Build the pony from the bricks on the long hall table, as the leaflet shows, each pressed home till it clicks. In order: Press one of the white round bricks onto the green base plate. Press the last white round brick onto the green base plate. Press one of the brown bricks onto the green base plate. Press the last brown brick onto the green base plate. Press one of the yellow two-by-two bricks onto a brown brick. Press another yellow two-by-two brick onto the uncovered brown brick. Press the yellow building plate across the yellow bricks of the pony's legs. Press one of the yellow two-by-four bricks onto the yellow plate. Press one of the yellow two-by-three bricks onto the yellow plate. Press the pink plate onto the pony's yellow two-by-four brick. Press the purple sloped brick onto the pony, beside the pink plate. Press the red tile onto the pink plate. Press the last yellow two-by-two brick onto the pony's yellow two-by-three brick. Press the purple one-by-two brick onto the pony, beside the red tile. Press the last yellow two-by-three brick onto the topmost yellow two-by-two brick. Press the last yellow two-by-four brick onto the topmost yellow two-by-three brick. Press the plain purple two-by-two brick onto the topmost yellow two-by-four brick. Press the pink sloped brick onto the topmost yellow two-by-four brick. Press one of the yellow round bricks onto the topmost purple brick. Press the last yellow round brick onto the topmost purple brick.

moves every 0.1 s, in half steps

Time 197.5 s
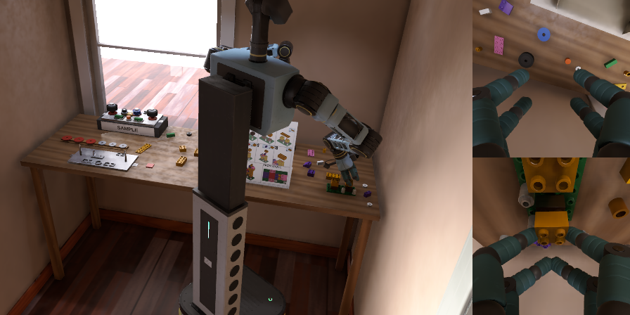C530 R649764651553585491519498598024t518480630i519521631m481505626r481495626e630683588 L569699728500600500400500490047t519531631i519468631m481469631r481531631e494660736

R502506496
R503508497
R501512499
R499514499
R499516499
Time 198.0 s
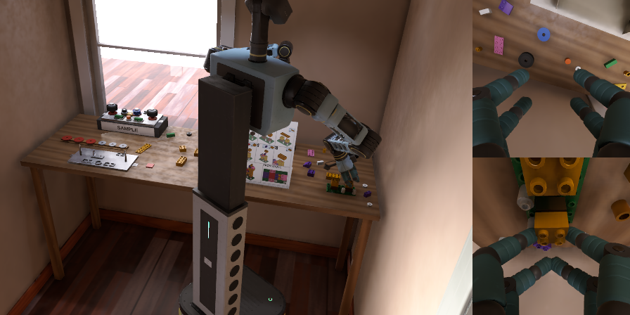C530 R650765651553584491519498598024t518480630i519521630m481505626r481495626e629684588 L569699728500600500400500490047t519531631i519468631m481469631r481531631e495660736

R500518497
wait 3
R500510497t501523490i499462478m500478485r500522485
R500508497t500508498i500486495m500492496r500508496
R500504497t500499500i500501500m500501500r500499500
R500502497t500497500i500503500m500503500r500497500
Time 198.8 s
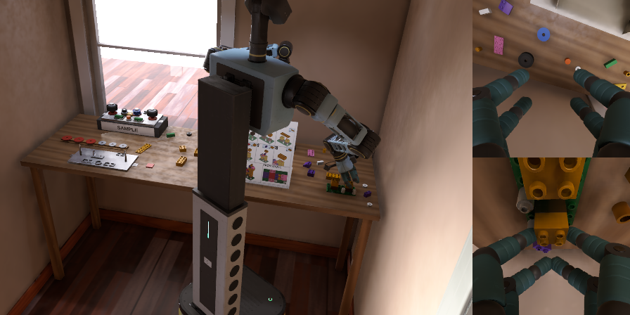C530 R650766651553585492519498598026t518479630i519521630m481506626r481494626e629684588 L569699728500600500400500490047t519531631i519468631m481469631r481531631e495660736

R500500497t500495500i500505500m500504500r500496500
R499492499t500488500i500511500m500518503r500482503
R497472497t501490501m500520504r500480504
R496448498t501496501i500504501m500518504r500482504
R497420500501500504500m500511502r500489502
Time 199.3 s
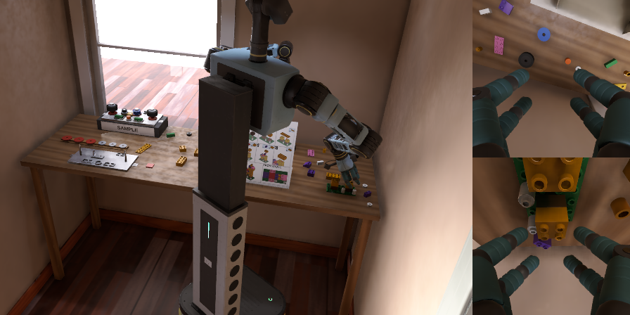C530 R650763651553585492519498598048t518468631i519532631m481525630r481475630e630683587 L569699728500600500400500490047t519531631i519468631m481469631r481531631e494660736

R496398501501498510500e529456478
R491382503502496514500e532448475
R487374504501494518500m500502500r500498500
R480370508501494518500
R473370509501494521500
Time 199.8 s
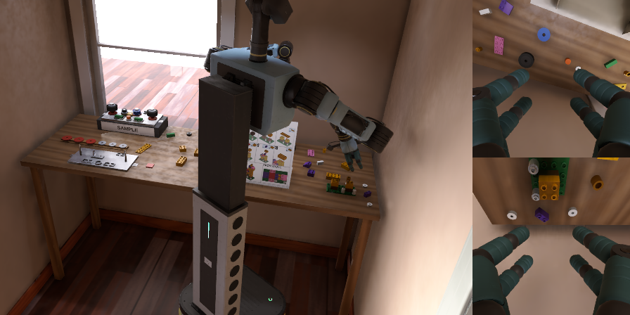C530 R648743652546589494517498599045t519469631i519531631m481530631r481470631e636674582 L569699728500600500400500490047t519531631i519468631m481469631r481531631e494660736

R463374516501494521500
R453378520501494524500
R440386527501492524500
R430392530499492523500
R424398533501494521500e513466551
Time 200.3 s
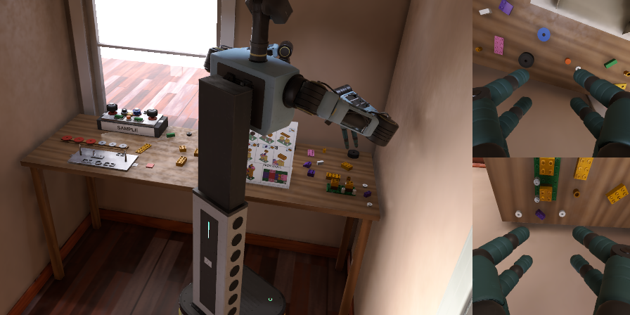C530 R638716657530595497512499599045t519469631i519531631m481531631r481469631e639667584 L569699728500600500400500490047t519531631i519468631m481469631r481531631e494660736

R425402532501494518500e517446553
R437410526501496516500e518432546
R451422518498496513500e516430537
R470448509e511450523
R484472504
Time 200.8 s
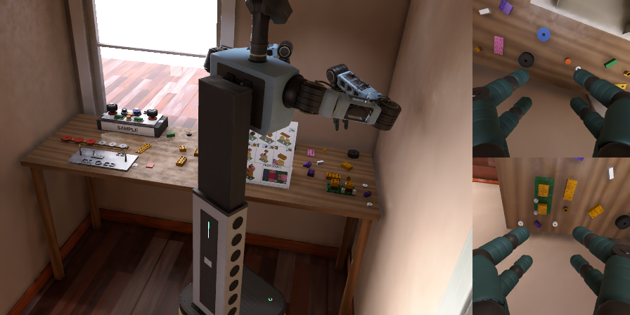C530 R626699662521598498508500600045t519469631i519531631m481531631r481469631e642656592 L569699728500600500400500490047t519531631i519468631m481469631r481531631e495660736

R494488500500500503500
hold
R499498499
hold
B500501502
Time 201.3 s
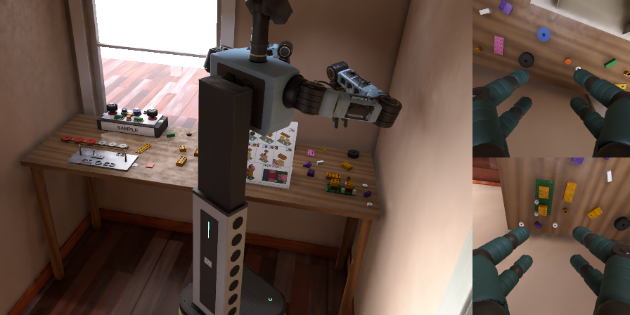C530 R625698662520598498508500600045t519469631i519531631m481531631r481469631e642655593 L569699728500600500400500490047t519531631i519468631m481469631r481531631e494660736

B499505508
B498510516
B497515524
B496519532
B495524540
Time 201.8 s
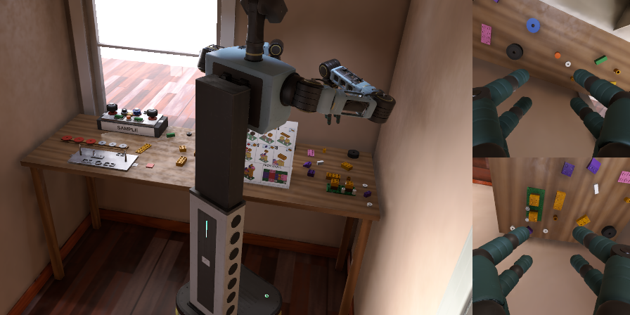C530 R617698673520598500501500600045t519469631i519531631m481531631r481469631e638655605 L556699735499600500401499483047t519531631i519468631m481469631r481531631e481660738

B494529548
B492533555
B491536561
B490539566
B490542570
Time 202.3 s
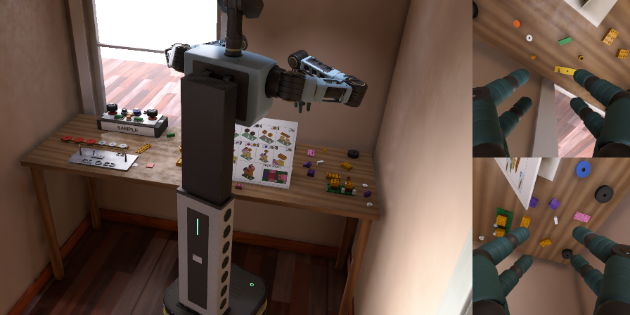C530 R590698698519598503482500598045t519469631i519531631m481531631r481469631e621655639 L519699748499600500406500465047t519531631i519468631m481469631r481531631e439660735

B489544574
B488546578
B488547580
B488548581
B487549582
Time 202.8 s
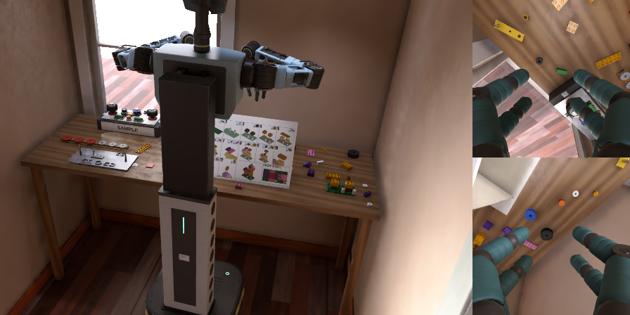C530 R535698729518598509452500588045t519469631i519531631m481531631r481469631e587655680 L451699753500600500422500437047t519531631i519468631m481469631r481531631e384660718

B487549582
B488547581
B488546578
B489544575
B489542571
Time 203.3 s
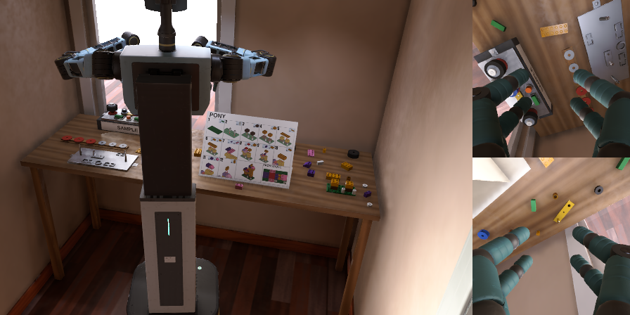C530 R476698740514598514428501569045t519469631i519531631m481531631r481469631e541655709 L389699738500600500445500417047t519531631i519468631m481469631r481531631e336660685

B490540567
B491537561
B493533555
B493529549
B494525542
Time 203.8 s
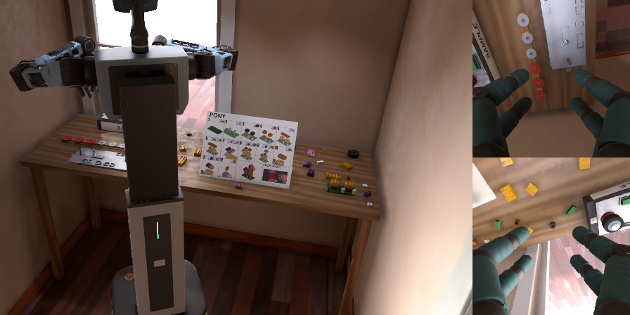C530 R432698736511598517414501551045t519469631i519531631m481531631r481469631e502655720 L347699714500600500465500406047t519531631i519468631m481469631r481531631e308660651

B496520534
B497515526
B498510518
B499506509
hold
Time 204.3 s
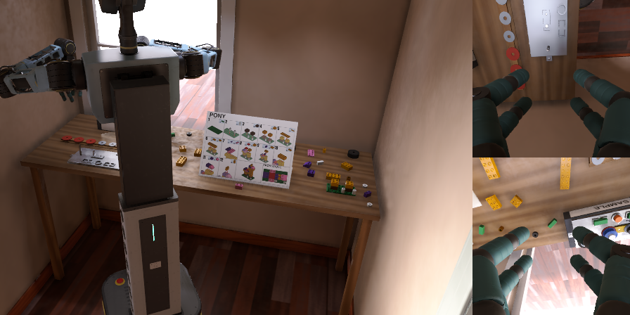C530 R415698732509598518410501543045t519469631i519531631m481531631r481469631e487655723 L333699703500600500473500404047t519531631i519468631m481469631r481531631e300660636

hold
hold
hold
hold
hold
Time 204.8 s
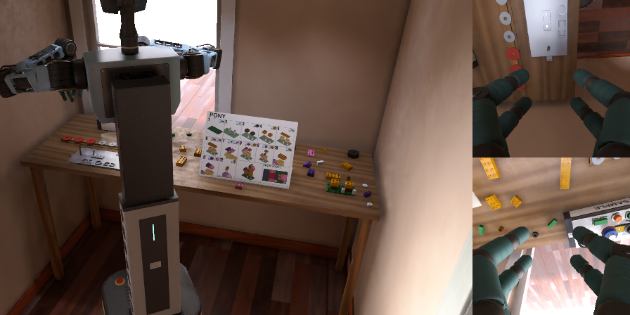C530 R416698732509598518410500544045t519469631i519531631m481531631r481469631e487655722 L334699703500600500473500404047t519531631i519468631m481469631r481531631e299660636

hold
hold
hold
R496524498
R489552499
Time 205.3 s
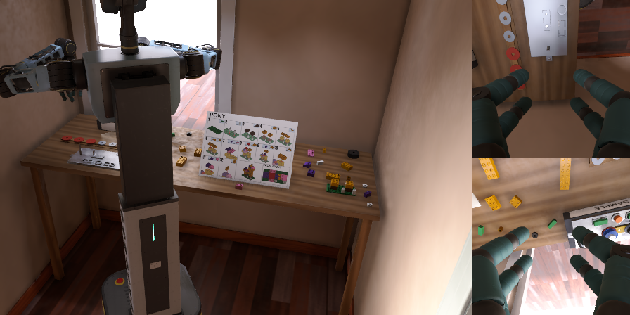C530 R415700732509598518410500544045t519469631i519531631m481531631r481469631e486655722 L334699703500600500473500404047t519531631i519468631m481469631r481531631e299660636

R479584501
R471604504
R465616503
R465620503
R468624502
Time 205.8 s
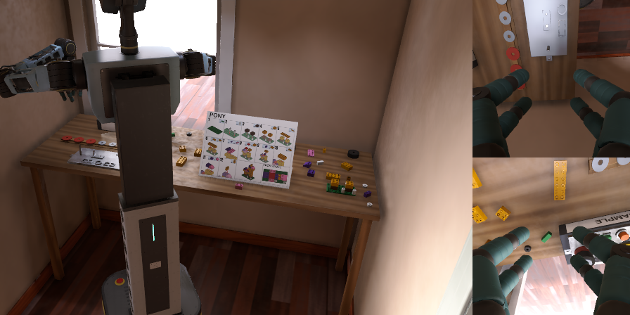C530 R410719733510598517410501544045t519469631i519531631m481531631r481469631e481664721 L333699703500600500473500404047t519531631i519468631m481469631r481531631e299660636

R475626501
R482628500e469544485
R487628498
R491626500
R494622499
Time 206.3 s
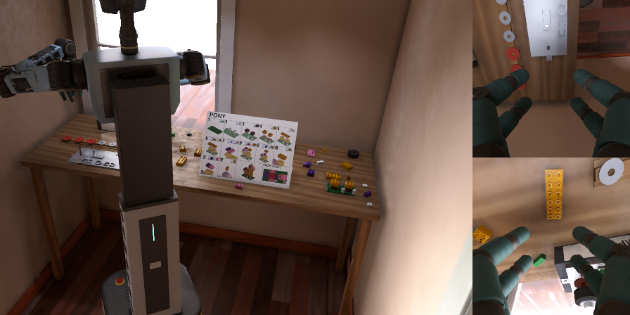C530 R405745734510598517410501544045t519469631i519531631m481531631r481469631e474673718 L333699703500600500473500404047t519531631i519468631m481469631r481531631e299660636

R496608498
R499590497
R501558498
hold
hold
